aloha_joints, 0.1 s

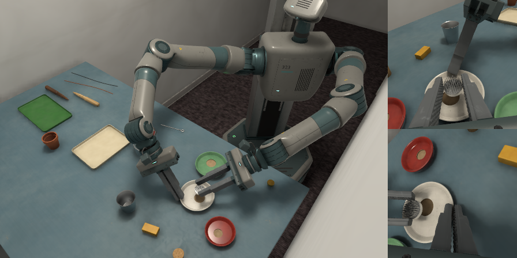R joints -45 121 28 73 150 -56 166, 691 -523 25, 39 45 -80, 8 -89 -46, 4. L joints 104 -21 -115 47 -19 22 -47, 681 -449 56, 18 -87 -47, -98 -20 0, 33. Torso joints 417. Camera 1180 -471 836, -70 0 -71, 1 100 -1
[1.814, -0.366, -2.001, 0.824, -0.329, 0.386, -0.815, 0.26, -0.785, 2.107, 0.488, 1.277, 2.620, -0.984, 2.904, 0.03, 0.417]

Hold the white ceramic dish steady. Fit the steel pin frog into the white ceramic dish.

[1.755, -0.378, -1.967, 0.742, -0.342, 0.453, -0.883, 0.22, -0.787, 2.111, 0.488, 1.275, 2.621, -0.989, 2.905, 0.00, 0.417]
